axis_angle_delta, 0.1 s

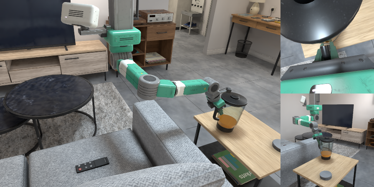R -470 411 665, -52 5 -86, 9 100 0, 18. Base. Camera 394 1144 1363, -36 -78 -50, -92 40 4

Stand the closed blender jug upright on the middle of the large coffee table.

position: 0.0 0.1 2.2; rotation: 0.13 0.99 -0.02 1.8; gripper: 0.0
base: 0.0 0.0 0.0
